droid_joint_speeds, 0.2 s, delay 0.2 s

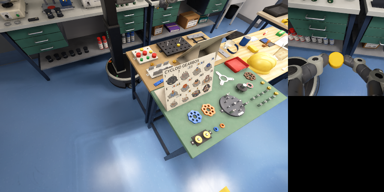R joints 37 51 11 110 21 72 -86, 474 -2 974, -7 81 -58, 100 9 0, 25, tips 0 -25 175, 30 100 174, 0 23 177, -30 95 176. Torso joints 892. Base. Camera -408 -1368 1588, 27 47 -84, 90 -44 4

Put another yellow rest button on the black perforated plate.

[0.01, -0.01, 0.00, 0.00, -0.01, 0.01, -0.01, 0.93, 0.000, 0.000, 0.000, 0.000, 0.000, 0.000, 0.000, 0.000, 0.000, 0.000, 0.000, 0.000, 0.000, 0.058, -0.002, -0.32]
